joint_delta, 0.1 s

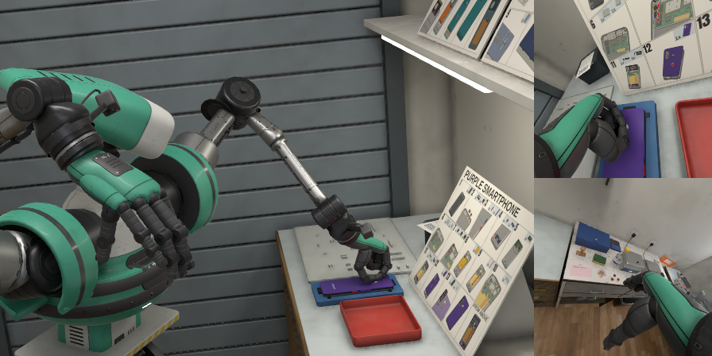R joints 20 118 20 94 -65 83 -167, 414 -413 1301, 0 0 -100, 100 0 0, 96, tips 15 -12 123, 21 106 124, 4 106 125, -13 107 122, -28 104 102. L joints 12 118 -44 123 46 -48 115, 346 531 869, 0 0 -100, -49 -87 0, 0, tips 18 -40 106, 20 -50 107, 7 -44 65, -10 -43 58, -22 -41 52. Torso joints 256. Base. Camera 997 -1182 1650, -45 85 -27, 89 44 -9

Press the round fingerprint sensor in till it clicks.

R502499500500500501499500 L511523501512523505489500t501497499i500503499m500500500r500500500l500500500 B500500500
